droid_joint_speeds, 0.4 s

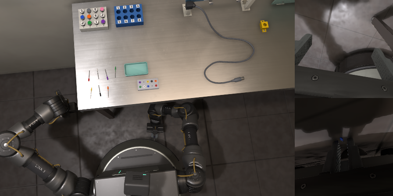R joints 61 12 -115 76 -67 23 161, 275 -124 16, -71 10 -69, -14 -99 0, 14. L joints 127 42 -127 114 -71 24 161, 464 331 388, -7 -1 -100, 8 -100 0, 110. Torso joints 85. Camera 271 -53 1744, 17 -3 -99, -11 -99 1

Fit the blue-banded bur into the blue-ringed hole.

[0.00, 0.00, 0.00, 0.00, 0.00, 0.00, 0.00, 0.93, 0.00, 0.00, 0.00, 0.00, 0.00, 0.00, 0.00, 0.00, 0.000]
